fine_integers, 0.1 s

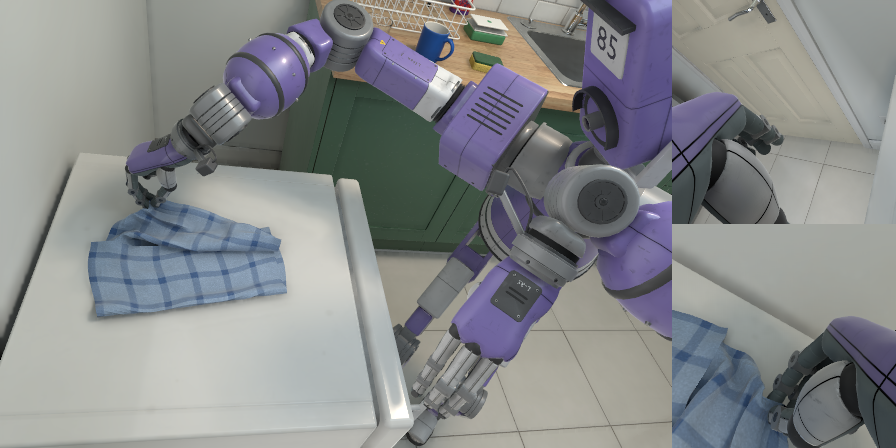R 523 -563 897, -1 1 -100, 58 -81 -1, 0, tips 18 45 121, 23 58 125, 6 54 124, -10 44 56. L 531 -34 1069, 0 0 -100, -100 0 0, 96, tips 15 12 123, 21 -106 124, 4 -106 125, -13 -107 122. Camera 872 -68 1510, -64 -29 -71, -59 77 23
52350,-56279,89745,-29800,-9569,113,0,1767,4541,12129,2343,5776,12495,587,5377,12357,-1006,4366,5551,53089,-3399,106900,22221,-22207,-2,9600,1504,1199,12309,2111,-10565,12424,396,-10619,12530,-1255,-10691,12154

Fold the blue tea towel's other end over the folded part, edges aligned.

52442,-56201,89871,-29776,-9635,107,0,1754,5758,11602,2149,4694,12084,553,4707,12021,-1004,4300,5582,53079,-3419,106892,22230,-22202,-4,9600,1504,1199,12309,2111,-10565,12424,396,-10619,12530,-1255,-10691,12154
